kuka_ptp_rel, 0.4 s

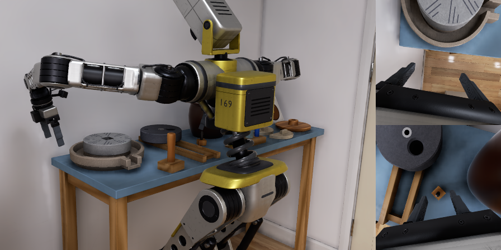R joints 89 80 -102 127 -104 62 18, 380 -282 89, 26 16 -95, 52 -85 0, 55. L joints 108 63 -120 83 -66 74 -83, 469 365 122, -2 -24 -97, -99 10 -1, 110. Torso joints 335. Base. Camera -882 1024 527, 70 -67 -23, -69 -72 2

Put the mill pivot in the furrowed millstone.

R: PTP_REL {A1 -0.74, A2 -0.22, A3 -0.29, A4 -0.22, A5 -0.80, A6 -0.72, A7 0.25}
R: GRIP(34.0)
